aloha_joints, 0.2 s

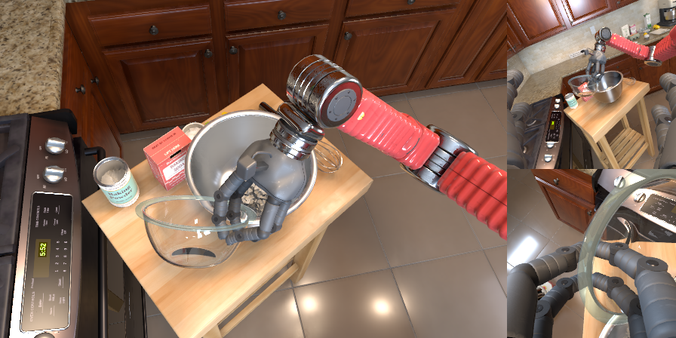R joints -3 53 40 118 -93 94 -111, 415 -455 1192, 56 41 -72, 56 -83 -3, 0, tips 18 -8 144, 18 6 145, -18 5 145, -18 -9 146. L joints 50 14 -3 114 -74 88 -130, 408 50 1425, -11 -99 -7, -92 13 -37, 126, tips 18 74 147, 18 -74 147, -18 -74 147, -18 74 147. Torso joints 575. Camera 439 -246 1738, -12 -49 -87, -98 20 2
[0.876, 0.240, -0.053, 1.983, -1.283, 1.530, -2.274, 1.00, 0.018, 0.074, 0.147, 0.018, -0.074, 0.147, -0.018, -0.074, 0.147, -0.018, 0.074, 0.147, -0.055, 0.930, 0.697, 2.063, -1.620, 1.640, -1.930, 0.00, 0.018, -0.008, 0.144, 0.018, 0.006, 0.145, -0.018, 0.005, 0.145, -0.018, -0.009, 0.146, 0.575]

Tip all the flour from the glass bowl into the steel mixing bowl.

[0.875, 0.241, -0.052, 1.984, -1.281, 1.530, -2.274, 1.00, 0.018, 0.074, 0.147, 0.018, -0.074, 0.147, -0.018, -0.074, 0.147, -0.018, 0.074, 0.147, -0.029, 1.029, 0.591, 2.104, -1.681, 1.626, -1.923, 0.00, 0.018, 0.016, 0.129, 0.018, -0.033, 0.115, -0.017, -0.028, 0.123, -0.018, 0.037, 0.104, 0.575]
